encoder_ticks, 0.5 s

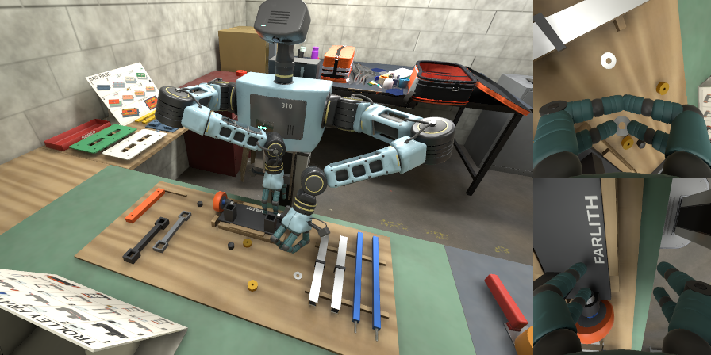R joints 103 6 -109 121 87 -66 -66, 274 53 59, 5 8 -100, -100 0 -5, 85, tips 19 -50 131, 19 50 131, -19 50 131, -19 -50 131. L joints 103 53 -119 125 -118 55 55, 468 145 63, 41 -16 -90, 80 -42 43, 0, tips 19 5 105, 19 -4 104, -19 -13 109, -19 14 109. Torso joints 671. Base. Camera 927 222 652, -78 -24 -58, -31 95 3
3214,2115,807,3420,3041,1302,1300,85,19,-50,131,19,50,131,-19,50,131,-19,-50,131,3223,2646,690,3467,703,2675,2672,0,19,5,105,19,-4,104,-19,-13,109,-19,14,109,671,0,0,2048

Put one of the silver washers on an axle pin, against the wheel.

3214,2114,807,3418,3042,1301,1297,85,19,-51,131,19,51,131,-19,50,131,-19,-51,131,3172,2973,708,3541,1144,2609,2466,5,19,11,108,19,-11,107,-19,-11,107,-19,11,107,671,0,0,2048
